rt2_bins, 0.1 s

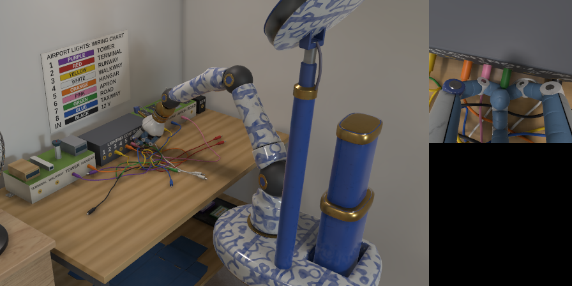R 691 -80 23, 48 16 -86, -25 -92 -31, 10, tips 0 -6 129, 5 10 128, 18 -11 96. Base. Camera -513 1217 960, 49 -74 -46, -82 -57 4

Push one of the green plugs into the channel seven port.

0 126 128 128 128 128 128 242 128 128 128 128 128 128 128 128 128 128 128 128
